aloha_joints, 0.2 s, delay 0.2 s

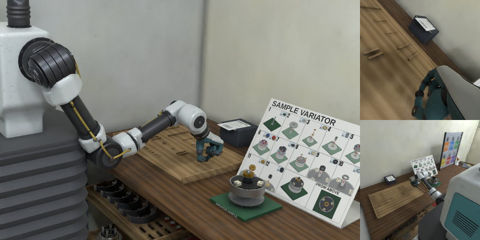R joints 25 -5 87 3 -74 -13, 579 -171 36, 3 0 -100, 97 23 3, 5, tips 18 32 106, 18 60 108, 7 44 64, -10 41 57, -22 41 52. Torso joints 398. Base. Camera -520 -1460 761, 57 76 -32, 81 -59 4
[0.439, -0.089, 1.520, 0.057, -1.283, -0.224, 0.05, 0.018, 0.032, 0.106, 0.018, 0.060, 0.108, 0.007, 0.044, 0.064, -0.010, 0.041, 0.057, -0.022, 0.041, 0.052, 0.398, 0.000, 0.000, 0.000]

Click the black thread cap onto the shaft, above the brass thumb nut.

[0.431, 0.192, 1.705, 0.286, -1.452, -0.107, 0.00, 0.018, 0.038, 0.103, 0.020, 0.051, 0.104, 0.007, 0.045, 0.063, -0.010, 0.042, 0.056, -0.022, 0.042, 0.051, 0.398, 0.000, 0.000, 0.000]
